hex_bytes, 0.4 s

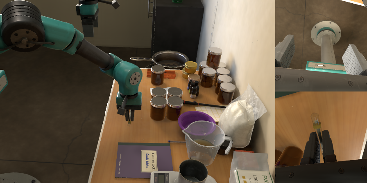R -21 680 813, 3 100 -5, -100 3 5, 9. L -177 385 996, 0 100 0, -3 0 -100, 94. Camera 753, 1 57 82, 100 -2 0

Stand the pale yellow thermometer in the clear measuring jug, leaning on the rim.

99F6C13D396A9DF7EEFED800800800800800800000
